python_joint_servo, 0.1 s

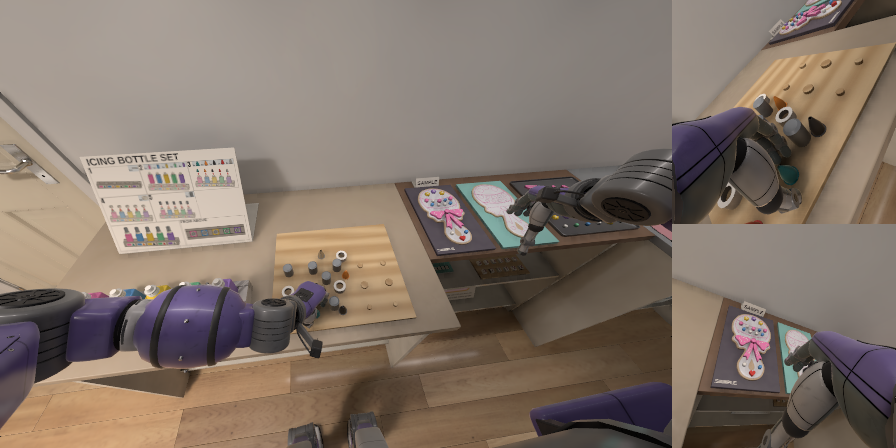R joints 110 104 -111 127 50 -64 62, 332 -450 1062, 0 0 -100, 88 -48 0, 96, tips 15 -12 123, 21 106 124, 4 106 125, -13 107 122. L joints 61 35 -107 117 6 -60 77, 303 7 844, 0 0 -100, -85 53 0, 40, tips 15 -20 124, 24 -75 125, 6 -74 125, -10 -40 66. Torso joints 537. Base. Camera 84 -12 1430, 65 -10 -75, -15 -99 0
right.servo_j([1.913, 1.816, -1.933, 2.214, 0.875, -1.111, 1.077])
right.gripper.move(0.096)
right.move_thumb(0.015, -0.012, 0.123)
right.move_index(0.021, 0.106, 0.124)
right.move_middle(0.004, 0.106, 0.125)
right.move_ring(-0.013, 0.107, 0.122)
left.servo_j([1.064, 0.605, -1.867, 2.034, 0.107, -1.048, 1.342])
left.gripper.move(0.040)
left.move_thumb(0.015, -0.020, 0.124)
left.move_index(0.024, -0.075, 0.125)
left.move_middle(0.006, -0.074, 0.125)
left.move_ring(-0.010, -0.040, 0.066)
torso.move(0.537)
base.move(0.000, 0.000, 0.000)

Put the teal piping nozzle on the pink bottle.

left.gripper.move(0.035)
left.move_thumb(0.015, -0.023, 0.124)
left.move_index(0.024, -0.071, 0.125)
left.move_middle(0.006, -0.070, 0.125)
